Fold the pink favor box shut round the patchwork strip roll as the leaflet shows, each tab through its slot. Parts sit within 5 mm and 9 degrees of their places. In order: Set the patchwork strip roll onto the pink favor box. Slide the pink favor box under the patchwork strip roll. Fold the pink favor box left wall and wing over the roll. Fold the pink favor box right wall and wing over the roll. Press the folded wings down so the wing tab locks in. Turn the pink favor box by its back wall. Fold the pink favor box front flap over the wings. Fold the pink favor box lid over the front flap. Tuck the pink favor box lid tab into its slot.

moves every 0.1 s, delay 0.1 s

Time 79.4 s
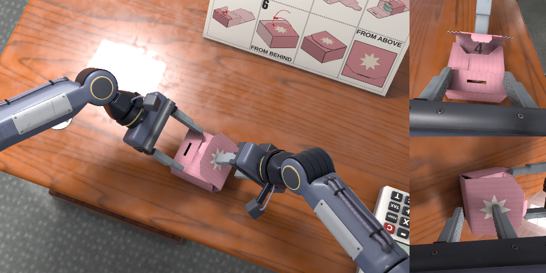C572 R514809334448581526427441536043e588745254 L496810343574558465457500409077e387761323

R493508502
R496507501
R498504500
hold
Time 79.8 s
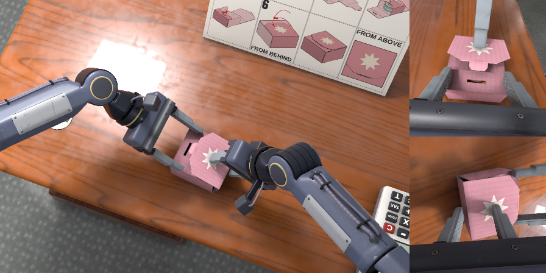C572 R512812335450583525426444537043e586745259 L496810343574558465458500409077e387761323

hold
hold
R497502500501500503500
R495505501503500506500
R497505501502500505500
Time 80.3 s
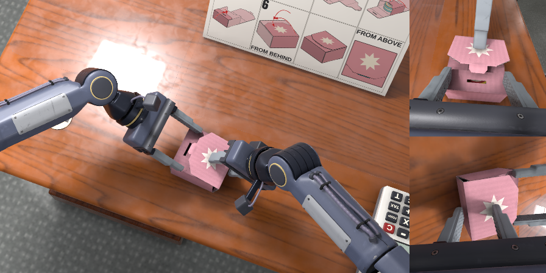C572 R511813336448582526427442536043e586746259 L496810343574558465458500409077e387761323

R498503500
R498501500499500498500
R498500500498500496500
R497499501497500493500
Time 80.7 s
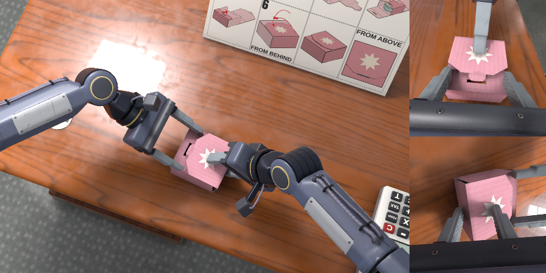C572 R510814336446580527429439535043e587749259 L496810343574558465458500409077e387761323

R496498501496500491500
R495498502496499491500
R496498501497500493500
R498500500498500495500
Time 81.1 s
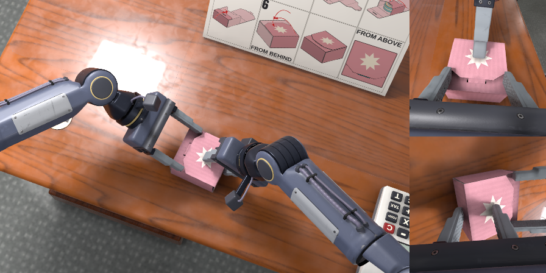C572 R508814337455587522422450538043e581743264 L496810343574558465457500409077e387761323

R499501500
R500502500
hold
hold
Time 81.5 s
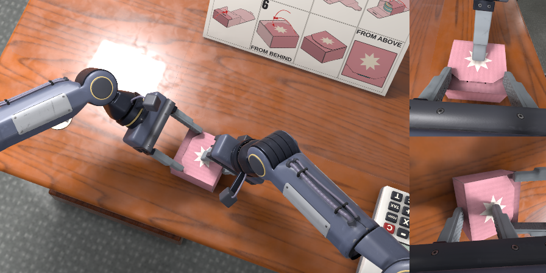C572 R508814337459589520420454539043e579741266 L496810343574558465458500409077e387761323

R502496498500500500509
R505490497 L498502500500500501513
R508482495 L493495503
R512477493500501500527e505492485 L485486506
R523476487e510493476 L477479510
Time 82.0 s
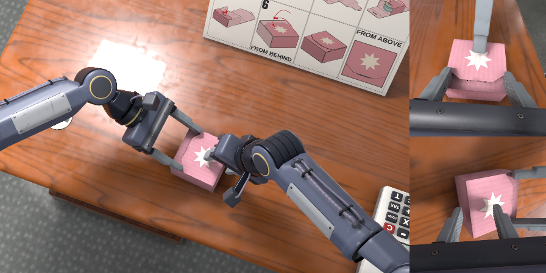C572 R510810336459589520420454539052e580739263 L495810343573558465457500410077e386761323

R535476482e513492466 L470478514
R542476479e512492462 L466479516
R538479480e509493466 L467480515
R524487488e505497480 L473485512
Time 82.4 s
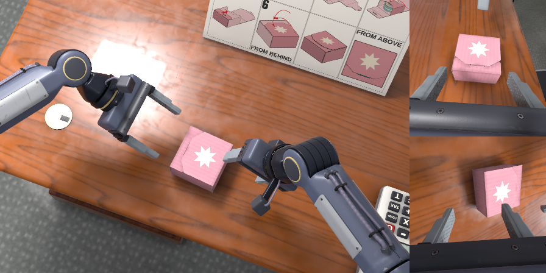C572 R524800330459589520420454539070e584735249 L483801349573559466458500409090e380756319

R508495495 L481490508
R500499499 L490495504
L497497501
L500499499
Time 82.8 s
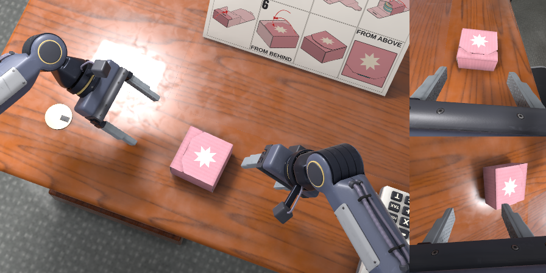C572 R530796327459589520420454539070e586734244 L474796353573559466458500409090e377755317

hold
hold
hold
hold
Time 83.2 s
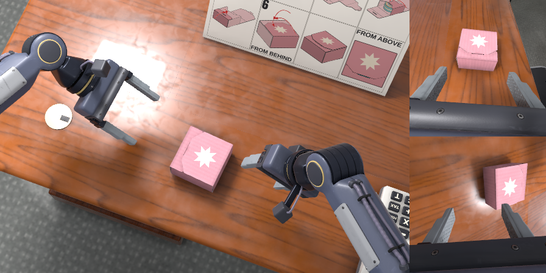C572 R530796327459589520420454539070e586734244 L474796353573559465458500409090e377754317

hold
hold
hold
hold
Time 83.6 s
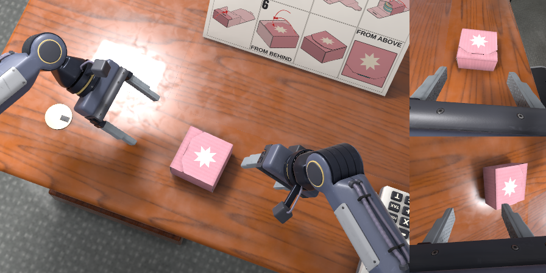C572 R530797327459589520420454539070e586734244 L474796353573559465458500409090e377754317

done
